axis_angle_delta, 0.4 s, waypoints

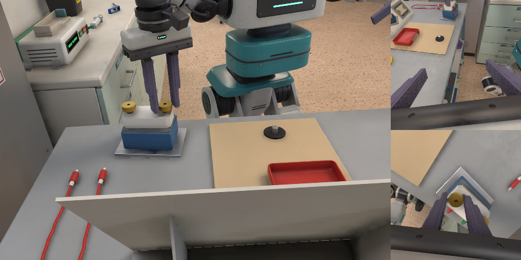R 433 -466 105, -1 0 -100, 17 -99 0, 37. L 451 110 188, -9 -82 -56, -100 4 9, 128. Camera 1065 -589 449, -80 24 -55, 32 95 -6

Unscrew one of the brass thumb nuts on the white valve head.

right position: 0.0 0.0 0.0; rotation: 0.00 0.00 -1.00 47.6
left position: 0.0 0.0 0.0
